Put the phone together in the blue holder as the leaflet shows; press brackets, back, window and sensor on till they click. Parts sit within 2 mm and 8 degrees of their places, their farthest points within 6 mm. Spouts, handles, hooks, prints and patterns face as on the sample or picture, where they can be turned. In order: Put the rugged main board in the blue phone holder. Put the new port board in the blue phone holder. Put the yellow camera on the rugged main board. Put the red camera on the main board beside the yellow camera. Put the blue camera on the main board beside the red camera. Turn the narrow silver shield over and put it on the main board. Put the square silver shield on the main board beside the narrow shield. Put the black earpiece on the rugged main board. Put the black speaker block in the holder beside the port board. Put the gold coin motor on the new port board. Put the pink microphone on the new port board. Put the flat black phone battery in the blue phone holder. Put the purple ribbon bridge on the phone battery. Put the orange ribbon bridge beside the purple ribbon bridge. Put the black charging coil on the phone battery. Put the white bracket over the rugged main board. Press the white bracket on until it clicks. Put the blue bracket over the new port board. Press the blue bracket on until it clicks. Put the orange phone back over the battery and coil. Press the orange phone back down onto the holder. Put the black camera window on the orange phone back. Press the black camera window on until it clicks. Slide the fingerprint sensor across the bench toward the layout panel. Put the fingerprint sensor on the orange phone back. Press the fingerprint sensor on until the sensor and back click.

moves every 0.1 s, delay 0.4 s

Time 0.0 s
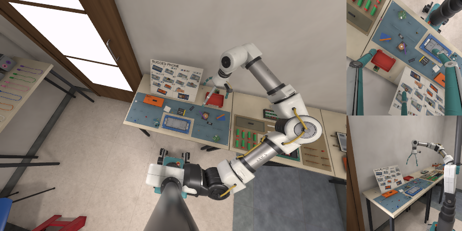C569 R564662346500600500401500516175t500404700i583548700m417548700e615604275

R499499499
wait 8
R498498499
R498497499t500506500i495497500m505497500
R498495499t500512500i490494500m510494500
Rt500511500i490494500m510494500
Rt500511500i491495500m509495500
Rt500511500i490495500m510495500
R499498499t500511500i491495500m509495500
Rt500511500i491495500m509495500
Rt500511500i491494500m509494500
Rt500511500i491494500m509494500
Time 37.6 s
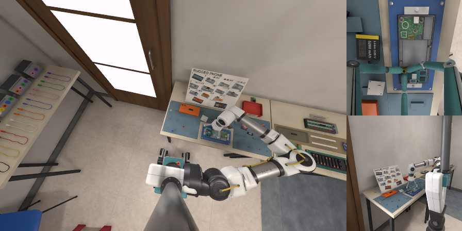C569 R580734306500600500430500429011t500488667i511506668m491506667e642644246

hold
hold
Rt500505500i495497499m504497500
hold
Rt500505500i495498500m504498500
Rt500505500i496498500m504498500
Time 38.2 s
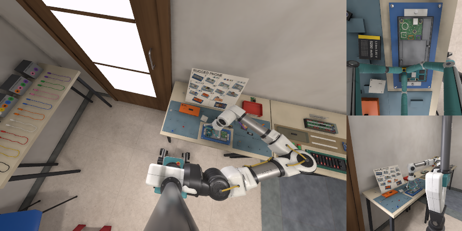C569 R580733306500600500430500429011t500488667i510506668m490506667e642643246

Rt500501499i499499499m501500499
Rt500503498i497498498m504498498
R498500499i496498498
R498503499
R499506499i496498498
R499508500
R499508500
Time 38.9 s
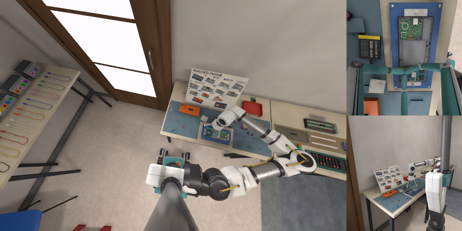C569 R580733306500600500430500429000t500494667i505503667m494503667e642643246

R499509499t500503498i495497497m505497497
R500509499t500506498i492495496m509495495
R500508499t500507497i490494495m510494494
hold
hold
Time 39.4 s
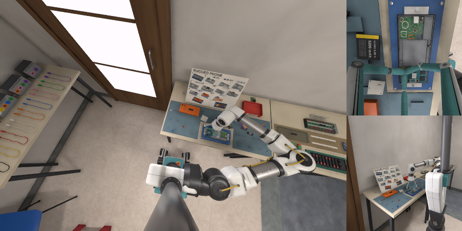C569 R580735307500600500430500429000t500496666i505503667m495504668e642644246

hold
R500500499t500505499i492494497m509494496
R499492499t500498501i499498499m502498498
R495482499500498500500t500491502i506503501m495503500
R487475500500495500500t500489502i509504501m492504501
R467477503500489500500e491485526
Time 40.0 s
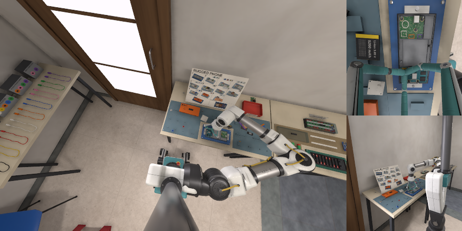C569 R580735307500600500430500429000t500496664i505504665m495504666e643644247

R447485507500483500500t500497501e482483548
R431494509500478500500m499501500e472480565
R423497510500476500500
R419499509500475500500
R419500509500475500500
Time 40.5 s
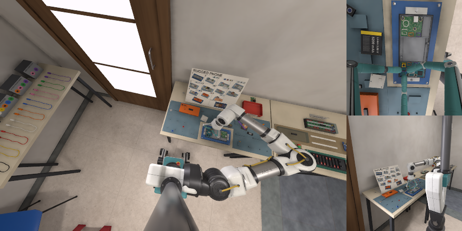C569 R576729307500600500433500425016t500485667i513507667m488507667e641642249

R420500510500475501500e447492567
R425500508500476501500
R438504506501480501500
R454509504501485501500
R473513502501491501500
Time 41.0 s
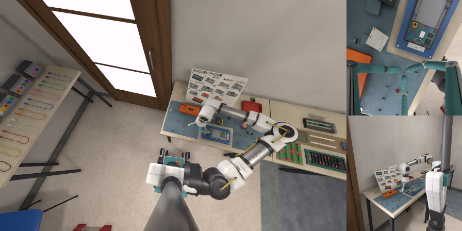C569 R548729312501600500460500408018t500485667i513507667m487508667e626636280

R487515500
R495511500
hold
hold
R499500499
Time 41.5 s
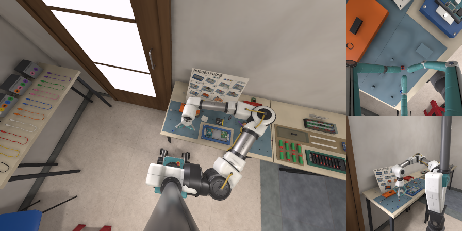C569 R525731314500600500486500401018t500485667i513507667m487508667e609635297

hold
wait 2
R499503499
R498507499
R498511500
R498513500499499499500
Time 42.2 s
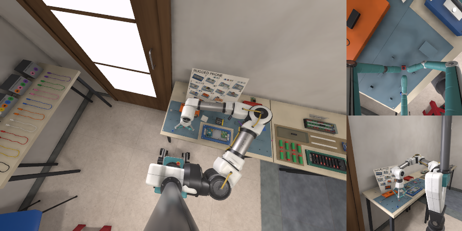C569 R524734314500600500487500401018t500485667i513507667m487508667e608636298

R498513500
R498512499
hold
R499503499
hold
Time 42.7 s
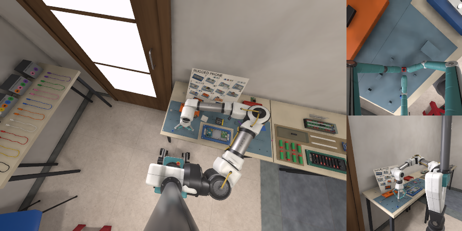C569 R524737314500600500487500401018t500485667i513507667m487508667e607638299

hold
Rt500503500i498499500m502499500
Rt500505500i496498500m504497500
Rt500505500i496498500
Rt500505500i496498500m504498500
Rt500501500i499500500m501500500
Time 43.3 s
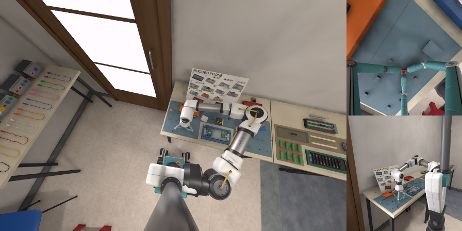C569 R524740314500600499488499401017t500485668i513507667m487508667e606640300

Rt500501499i498499499m502499499
hold
hold
hold
R499499499
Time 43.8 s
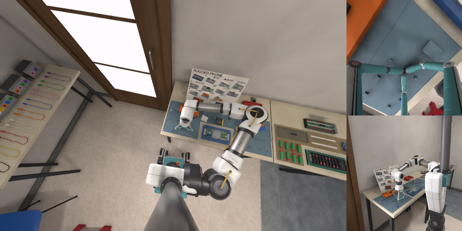C569 R524740314500600499488499401009t500491668i510506668m490505668e606640300

R499497499
R499494499
R499489499
R500484499501501500500
R504479499501503500500
R517474497500509500500e520484481
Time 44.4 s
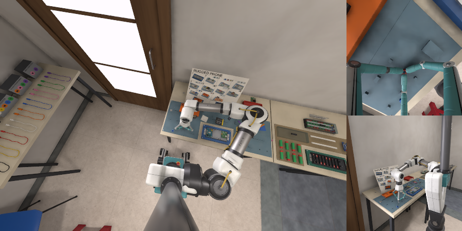C569 R524740314500600499488499401008t500491667i510506668m491505668e606640300

R532471495500515500500e532484469
R551477492500520500500
R565487489500523500500
R575495488500525500500
R578499488500526500500
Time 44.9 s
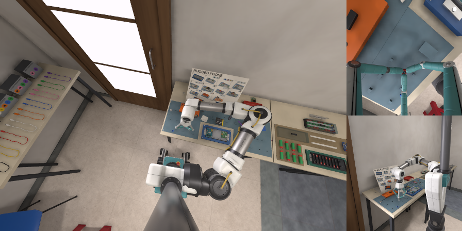C569 R526734314500600500484500401008t500491667i510506668m491505668e609637298

R578500488500526500500e549514421
R575500488499525499500e541514423
R565502489499522499500e531513432
R552504491499518499500
R533508494500511499500
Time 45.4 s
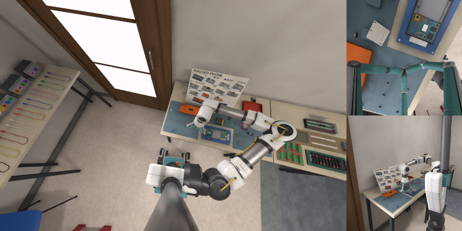C569 R550728311499600500455500411008t500491667i510506668m491505668e630636274

R517511497
R506509499500502499500
hold
hold
hold
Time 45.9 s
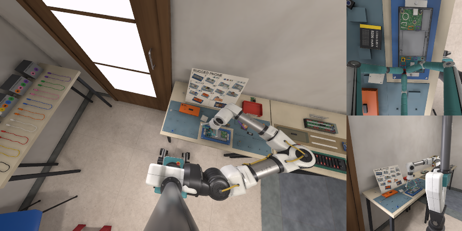C569 R575730307499600500431499427008t500491667i510506668m491505668e641641250

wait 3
R499502500
R499505501
R499507501
R499507500
R499505500
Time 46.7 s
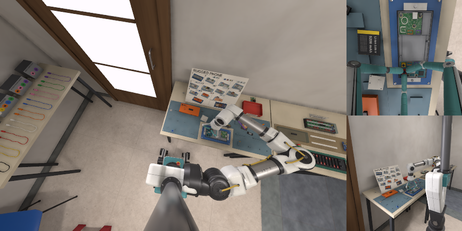C569 R577732307500600500430500429008t500491667i510506668m491505668e641642249

R498504499
hold
hold
R499501499
hold
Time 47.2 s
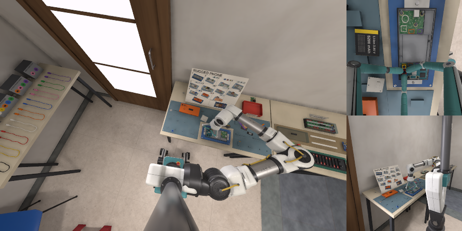C569 R577735307500600500430500429008t500490667i510506668m491505667e641643250

hold
R499500499i499499500m501500500
R499499499t500500501i500500501m501500500
Rt500499500i501500500m499500500
Rt500498500i502501500m498501500
R499497499
R499494500
R499492500t500499500
R499492500t500499500i499500499
hold
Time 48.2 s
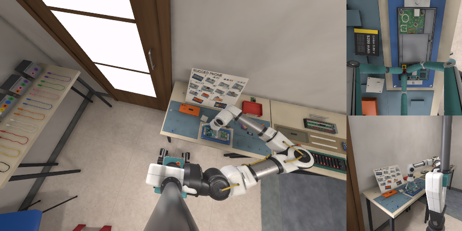C569 R577735307500600500430500429011t500489667i512506668m489506667e641643250

Ri499500500
Rt500499500
hold
hold
R498499499t500504500i496497500m504498500
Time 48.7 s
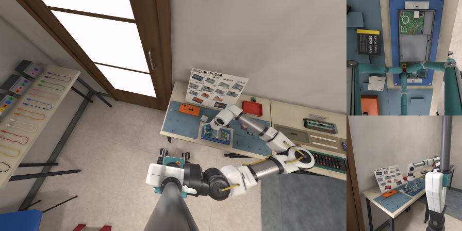C569 R577733307500600500430500429013t500487667i512507667m489506667e641643249

R497499499
Rt500504500i496497500m504498500
Rt500504500i495498500m504498500
R499503499t500504500i495498500m504498500
R499507499t500504501m504498501
R499510499t500501499i498499498m501499499
R499511499t500503498i496497497m504498497
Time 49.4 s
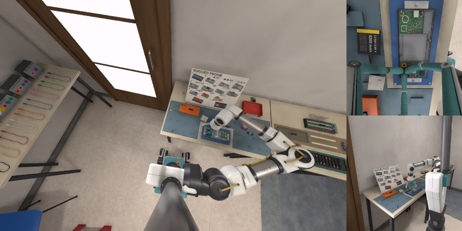C569 R577733307500600500430500429003t500491667i507503668m493504667e641643249

Rt500505497i492495495m507496496
R499509499t500507497i489493495m510494495
hold
hold
R499501499
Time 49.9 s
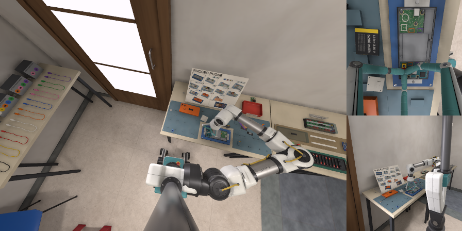C569 R577735308500600500430500429000t500495665i505503666m495503666e641643250

R499493499t500502500i494497498m505497498
R497484499500499500500t500494501i503502500m496502500
R491476499500496500500t500489502i509505501m491505501e500490499
R472477498500489500500i509505501m491505501e494486516
R453484498500483500500t500495501e485484537
R436493499500477500500e476485555
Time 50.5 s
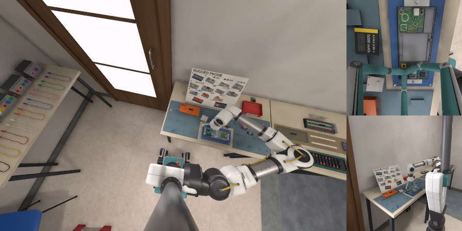C569 R577735308500600500430500429000t500495665i504502667m495502666e642643250

R427497498500474500500e467485565
R424498498500473500500
R422499497500473500500
R422499497500473500500
R422499497500472501500e444495562
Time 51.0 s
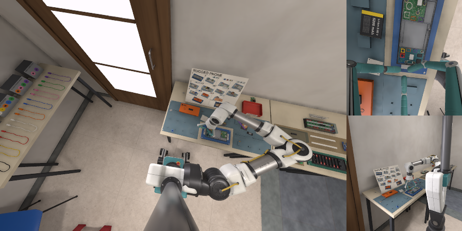C569 R565728307500600500442500418019t500484667i514508668m486508667e637638260

R422499497500472501500e438495558
R423499497500472501500e437496552
R425499497500473501500
R430500497500475501500
R444505497500480501500
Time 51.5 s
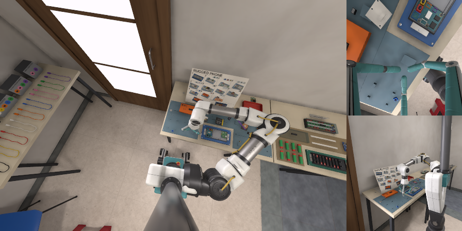C569 R535728307501600500477500403019t500484667i514508668m486508667e618633288

R459511497500485501500
R477515498501491501500
R489515499
R496511499
R498505499500499500500
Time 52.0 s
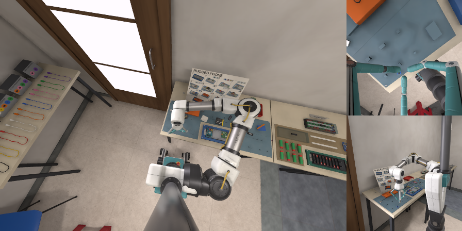C569 R507728306501600499513499401019t500484667i514508668m486508667e592632308

R499502499
hold
hold
hold
hold
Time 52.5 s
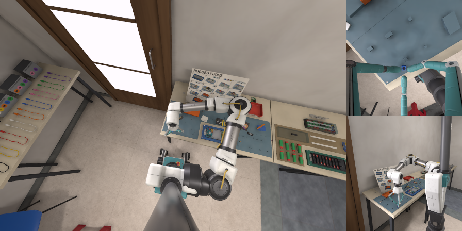C569 R501733306500600500521500402019t500484667i514508668m486508667e586636311

R499503499
R499507499
R499511499501499500500
R498513499
R498512498
R498511498500499500500
hold
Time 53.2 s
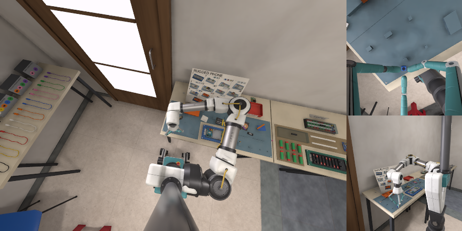C569 R501735306500600500521500402019t500484667i514508668m486508667e586637311

R499504499
hold
hold
hold
Rt500503500i497499500m502499500
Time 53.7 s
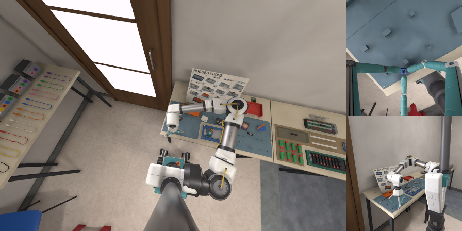C569 R501739305500600500522500403019t500484667i514508668m486508667e585640312

Rt500505500i495498500m504498500
Rt500505500i495497500m504498500
Rt500505500i496497500m504498500
Rt500501499i499499498m501499499
Ri498499498m502499498
hold
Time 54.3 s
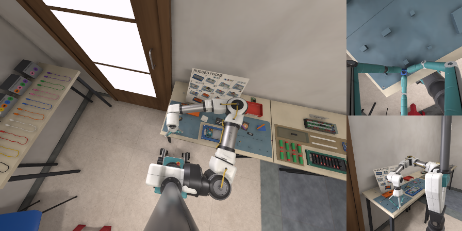C569 R501740305500600500522500403014t500487667i511507668m488507667e585640312

hold
R499498500m501499500
R499497500
R499494500
R499490499e502492498
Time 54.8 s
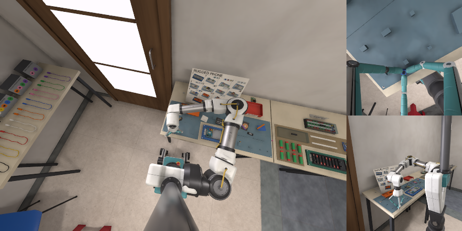C569 R501740305500600500522500403011t500488667i510506667m489506667e585640312

R500485499
R503481499500502500500
R512475500500508500500
R525471500500515500500
R543476501500521500500
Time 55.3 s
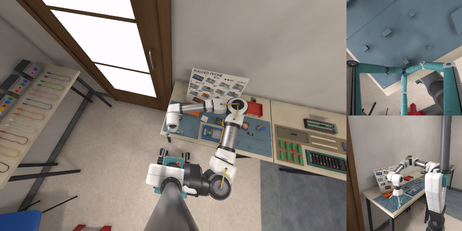C569 R501738305500600500522500403011t500488667i510506667m489506667e585639312

R559485501500525500500i499499500
R570494501500527500500e569498453
R574498501500528499500e569500447
R575499501500529499500e566502441
R575500501499529499500i499498499
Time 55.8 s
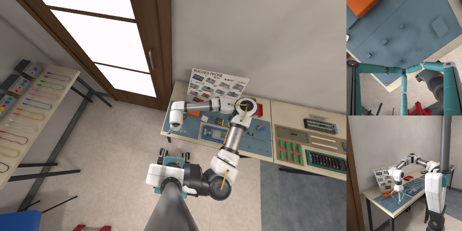C569 R508729306500600500510500400011t500488667i510506667m489506667e594633307

R575500501499529499500
R575500500499529499500
R573500500500528499500
R569500501500527499500e539514431
R559501501500523499500e529512441
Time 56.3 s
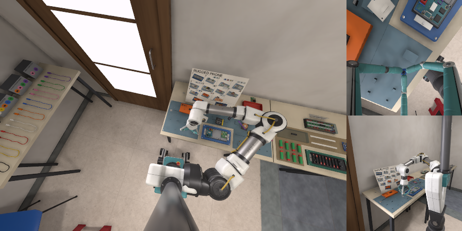C569 R537728307499600501471500404011t500488667i510506668m489506667e621633286

R546504501500518499500e520510455
R529508500500511499500e511508473
R514511499
R505509500
hold
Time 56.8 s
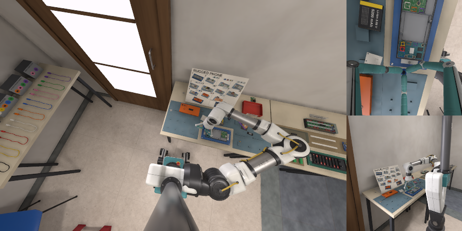C569 R565729308499600500437500422011t500488667i510505668m489506667e638639259

hold
hold
hold
hold
hold
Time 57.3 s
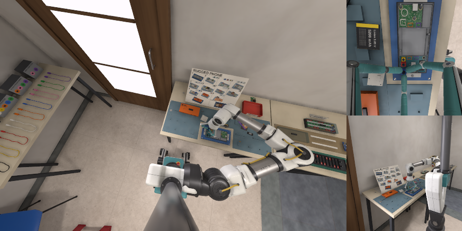C569 R573732308500600500430500429011t500488667i510505668m489506667e640641253

R498502500i499500500m501499499
R498504500
R499506500
R499506499
R499505499
R499504499
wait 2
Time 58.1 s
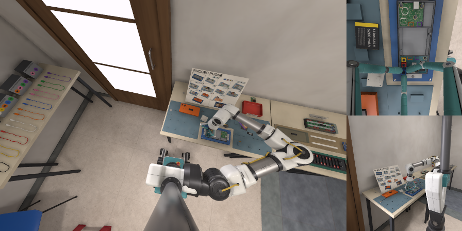C569 R573734308500600500430500429011t500488667i510505668m489506667e640641253

hold
R499499499
Ri500499500m500500501
Rt500499500i501500500m499500500
R499498499t500498500i502501500m498501500
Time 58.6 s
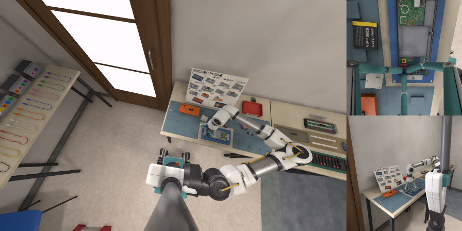C569 R573735308500600500430500429011t500488667i510506668m489506667e640642254

R499496499
R499494499
R499492500i501501500
R499492500
Rt500499501
Rm500501501
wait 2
